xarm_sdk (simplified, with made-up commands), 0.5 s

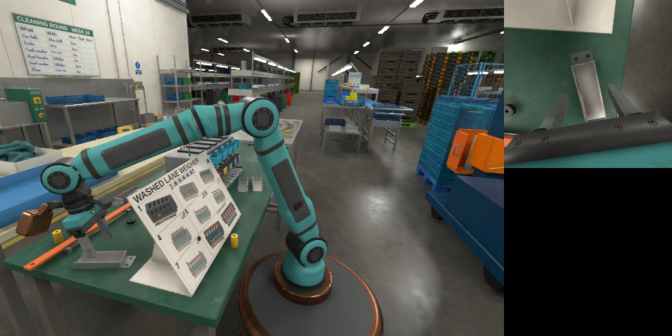R -32 725 67, -5 -20 -98, -98 20 1, 72. Base. Camera -708 437 531, 91 -23 -34, -24 -97 2
arm.set_servo_cartesian([-31.9, 725.2, 66.6, 179.7, -12.0, -101.7])
arm.set_gripper_position(556)
base.move(0.0, 0.0, 0.0)

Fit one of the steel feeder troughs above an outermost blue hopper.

arm.set_servo_cartesian([-32.5, 723.8, 19.0, 179.7, -12.0, -101.7])
base.move(0.0, -0.1, 0.0)
